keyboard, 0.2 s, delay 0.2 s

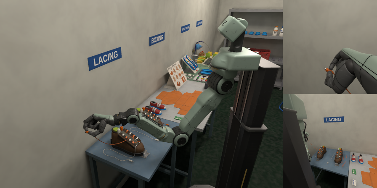R -301 645 879, -66 56 -51, -74 -37 56, 0, tips 23 44 129, 25 68 130, 8 54 75, -14 52 67. Base. Camera 1002, -1 43 90, 100 1 0

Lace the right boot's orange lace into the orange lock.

> a38 f23 w15 i1 e1 l2
